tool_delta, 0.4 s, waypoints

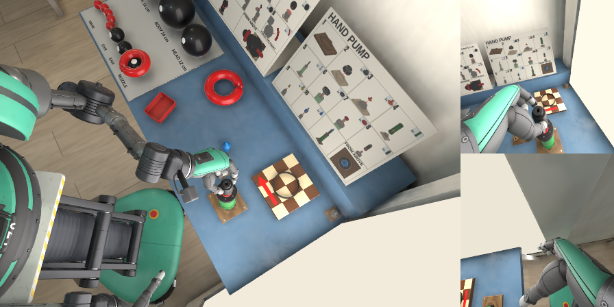R -164 818 -111, 57 65 50, 13 53 -84, 96, tips 15 -12 123, 21 106 124, 4 106 125, -13 107 122, -28 104 102. L -9 732 153, 29 90 -33, -78 1 -63, 14, tips 15 -25 124, 16 -65 126, 6 -45 62, -10 -43 56, -22 -42 51. Camera 1759, 0 95 31, 100 0 0

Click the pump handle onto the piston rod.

R500500500t500500500 L492500514500500500486t503468488i505531486m500500500r500501500l501501500
